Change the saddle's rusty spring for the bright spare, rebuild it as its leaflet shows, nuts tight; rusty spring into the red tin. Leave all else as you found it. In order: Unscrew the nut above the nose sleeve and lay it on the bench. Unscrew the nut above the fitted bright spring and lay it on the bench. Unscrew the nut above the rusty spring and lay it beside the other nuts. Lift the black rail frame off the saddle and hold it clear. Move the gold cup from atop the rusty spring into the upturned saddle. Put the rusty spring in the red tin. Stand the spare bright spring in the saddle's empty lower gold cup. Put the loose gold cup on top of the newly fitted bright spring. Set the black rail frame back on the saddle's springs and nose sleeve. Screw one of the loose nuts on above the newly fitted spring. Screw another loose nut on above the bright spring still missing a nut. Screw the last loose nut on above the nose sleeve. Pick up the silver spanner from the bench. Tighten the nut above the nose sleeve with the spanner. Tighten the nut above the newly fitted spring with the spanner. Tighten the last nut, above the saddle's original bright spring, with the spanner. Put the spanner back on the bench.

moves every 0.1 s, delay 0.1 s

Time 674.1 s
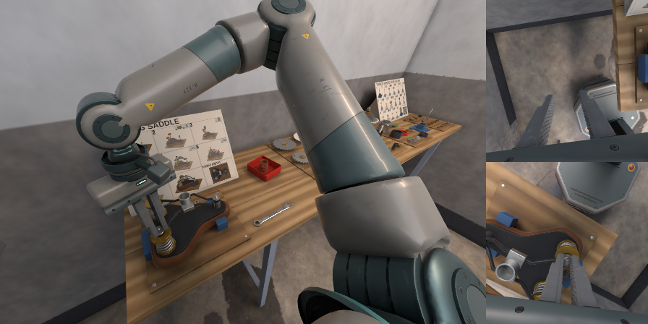C534 R449591311500600500422500437012e518493351 L382578288500600500586500550044e347528213 E462535

R501500499500578500500
R501500499500569499500
R501499499500546499500
R501499499500523499500
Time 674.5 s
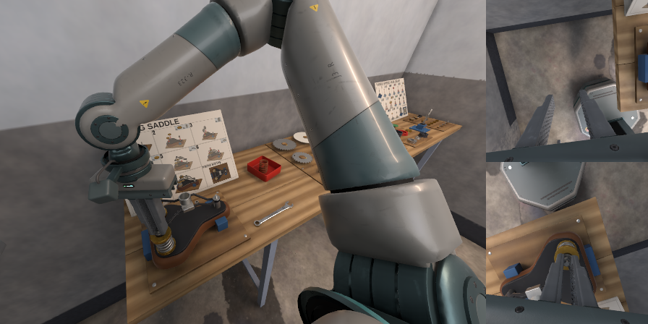C534 R449591311500600500401500514012e518484343 L382578289500600500586500550044e347528213 E462535

R501499499500508500500
hold
hold
R501499499500501500514
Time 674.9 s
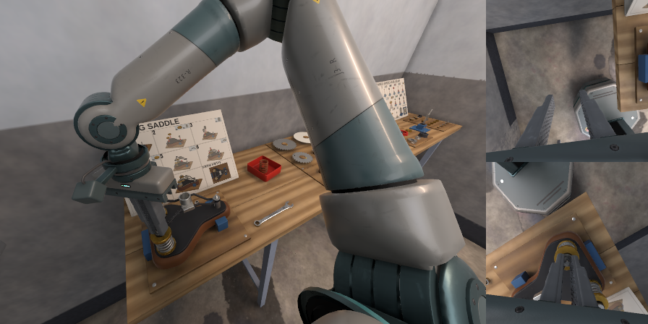C534 R449591311500600500401500517012e518483342 L382578288500600500586500550044e347528213 E462535

hold
hold
hold
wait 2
R502494500500498500500
